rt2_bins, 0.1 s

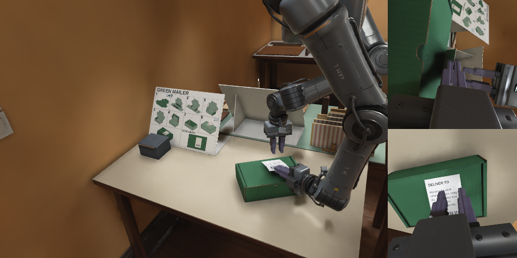R 138 -73 921, 0 0 -100, -82 -57 0, 21. L 106 11 889, 86 -49 -15, 9 -14 99, 0. Base. Camera -108 877 1565, 48 -73 -48, -86 -50 -11

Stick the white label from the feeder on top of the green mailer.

0 131 129 119 128 128 128 197 127 129 125 128 128 128 255 128 128 128
